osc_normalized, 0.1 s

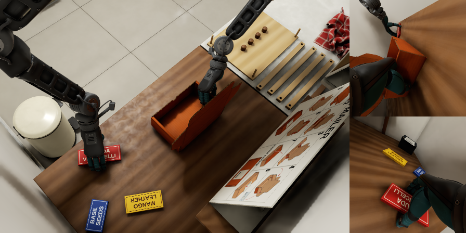R 170 -427 18, 1 1 -100, 92 -40 0, 86, tips 15 -4 124, 21 97 125, 4 97 126, -13 98 122. L 202 34 20, 57 4 -82, -10 100 -2, 3, tips 13 -44 122, 21 -63 124, 4 -62 124, -13 -61 121. Base. Camera 580 -443 1079, -34 27 -90, 53 84 5

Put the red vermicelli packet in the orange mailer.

[0.000, 0.000, 0.000, 0.000, 0.000, 0.000, -0.75, 0.000, 0.019, 0.000, 0.000, -0.015, 0.000, 0.000, -0.008, 0.000, 0.000, -0.013, 0.000, 0.000, 0.000, 0.000, 0.000, 0.000, 0.000, 1.00, 0.000, 0.000, 0.000, 0.000, 0.000, 0.000, 0.000, 0.000, 0.000, 0.000, 0.000, 0.000, 0.000, 0.000, 0.000]
